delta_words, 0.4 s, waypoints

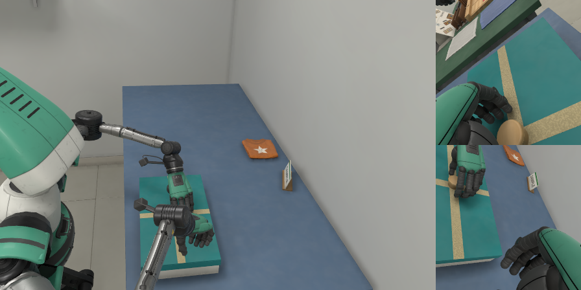R -26 775 742, 1 100 0, 46 -1 89, 28, tips 15 25 124, 21 68 125, 4 68 125, -12 68 122, -27 70 110. L -85 910 1029, 4 100 -3, -34 4 94, 72, tips 16 1 123, 21 -86 125, 4 -86 125, -12 -86 122, -27 -86 110. Base. Camera 990, 4 52 85, 100 -7 0

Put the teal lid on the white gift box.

R right 0 close 1t500500500i500500500m500500500r500500500l500499500 L down 2 tipaway 0 open 1t499499501i500499500m500500500r500499500l500497500 B500500500
